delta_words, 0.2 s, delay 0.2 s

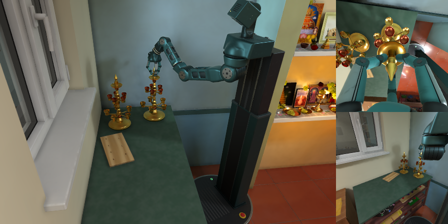R -76 655 1624, 0 100 0, 96 0 -27, 21, tips 0 -21 153, 16 9 152, -15 9 152. Base. Camera 1019, 2 51 86, 100 -3 0

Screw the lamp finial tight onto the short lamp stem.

R left 1 down 1 away 2 ccw 2 open 6t500498499i505502500m496502500 B500500500
